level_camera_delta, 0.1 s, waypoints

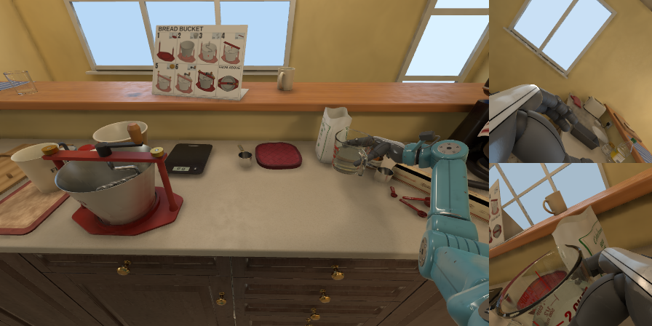R 348 334 543, -92 38 8, 9 0 100, 94, tips 11 -8 124, 20 102 125, 3 99 125. L -589 73 95, -44 15 88, 89 -1 45, 50, tips 15 -14 124, 24 -79 125, 6 -79 125. Base. Head -27 35. Camera 453, 0 57 82, 100 0 0

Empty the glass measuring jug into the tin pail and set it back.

R501470498501500501486t507546502i500472504m501483499 L500501499500500500499t500500500i500500500m500500500 B500500500 E501500
